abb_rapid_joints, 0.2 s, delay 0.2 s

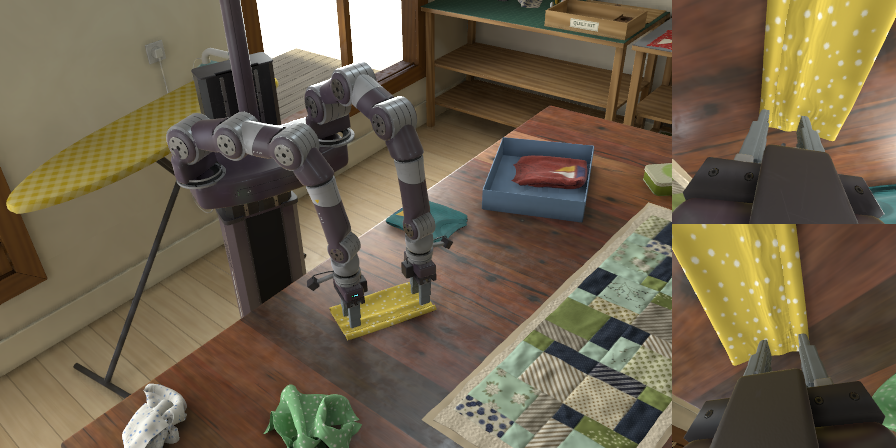R joints -33 77 -1 88 -1 15 -51, 419 44 42, 1 0 -100, 100 -9 1, 39. L joints 8 56 36 76 1 11 -105, 435 242 41, 1 0 -100, -100 10 -1, 39. Torso joints 853. Base. Camera 1606 -467 1214, -76 32 -56, 44 90 -9
T_ROB_R: MoveAbsJ [-33.1,76.7,-0.7,88.3,-0.7,14.9,-51.0], vmax, fine, tool0;
T_ROB_R: g_MoveTo 38.7;
T_ROB_L: MoveAbsJ [8.2,55.9,36.5,76.4,1.5,10.8,-105.3], vmax, fine, tool0;
T_ROB_L: g_MoveTo 39.4;
Set_torso [853.4];
Set_base [0.0,0.0,0.0];

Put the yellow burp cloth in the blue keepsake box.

T_ROB_R: MoveAbsJ [-32.8,76.0,-0.9,88.3,-0.7,15.8,-51.2], vmax, fine, tool0;
T_ROB_L: MoveAbsJ [8.1,55.1,36.1,76.7,1.4,11.8,-105.2], vmax, fine, tool0;
Set_base [0.0,-0.1,0.0];
